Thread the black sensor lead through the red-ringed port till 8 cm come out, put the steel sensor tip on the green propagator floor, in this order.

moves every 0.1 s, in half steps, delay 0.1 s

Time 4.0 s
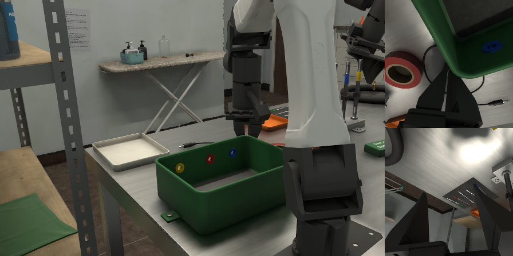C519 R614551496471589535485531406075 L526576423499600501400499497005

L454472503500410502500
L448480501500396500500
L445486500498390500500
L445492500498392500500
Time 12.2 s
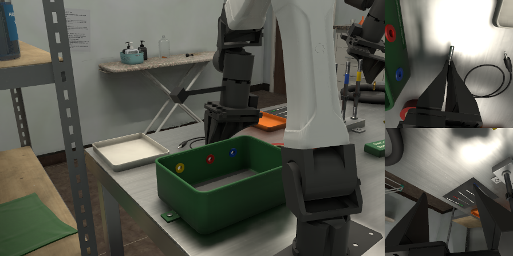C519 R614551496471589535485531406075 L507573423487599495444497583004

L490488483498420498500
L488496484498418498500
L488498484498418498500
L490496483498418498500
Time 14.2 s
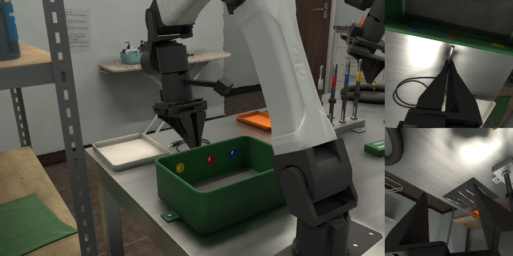C519 R614551496471589535485531406075 L502570411508599486417499444004

L511498490
L510500488
L510500486
L510500486
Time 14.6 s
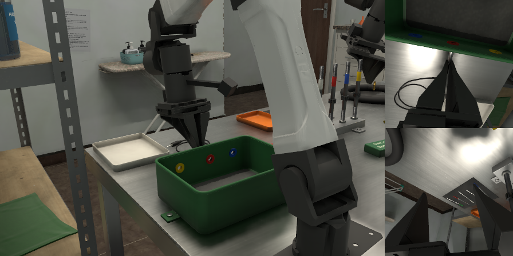C519 R614551496471589535485531406075 L503570409508599487417499444004

L509500491
hold
L502500500
hold
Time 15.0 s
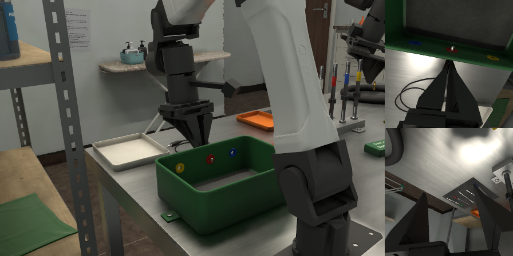C519 R614551496471589535485531406075 L505570407508599486417499444004

hold
L505498495
L510498488
L510500486
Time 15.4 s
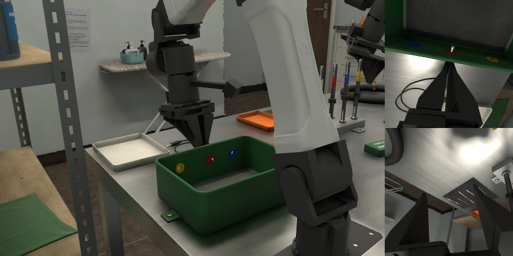C519 R614551496471589535485531406075 L505570406508599486417499444004

L508500489
L505500493
hold
hold
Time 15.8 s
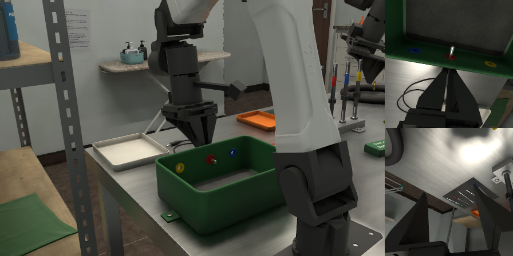C519 R614551496471589535485531406075 L506570405508599488417499444004

hold
L500500500500500500500
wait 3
L500500500500500500510
hold
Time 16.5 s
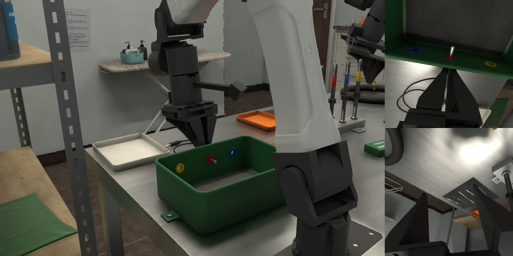C519 R614551496471589535485531406075 L506570405507599488417499444004

hold
hold
hold
hold
